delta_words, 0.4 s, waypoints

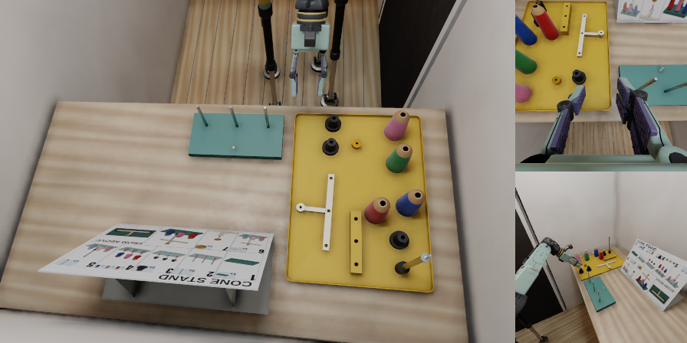R 38 778 514, -7 77 -64, -99 -1 10, 48. Base. Camera 938, -10 93 36, 99 11 0

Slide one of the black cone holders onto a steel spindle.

R right 62 down 77 near 60 ccw 1 tipright 1 B500500500
